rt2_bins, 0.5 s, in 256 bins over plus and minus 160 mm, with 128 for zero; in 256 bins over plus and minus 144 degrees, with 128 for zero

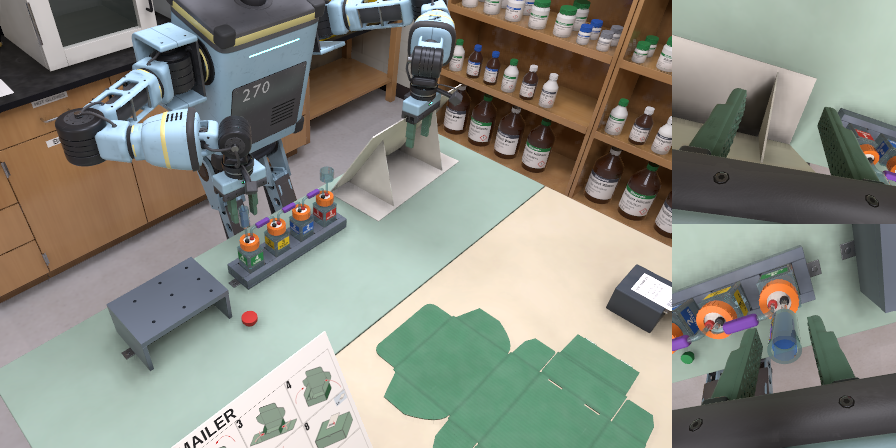R 381 -323 203, 0 0 -100, -10 -100 0, 40. L 503 159 261, 0 0 -100, 12 -99 0, 62. Base. Camera 1244 -887 1044, -53 54 -65, 70 71 2

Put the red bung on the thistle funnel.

0 152 108 158 128 128 131 120 128 128 128 128 128 128 110 128 128 128
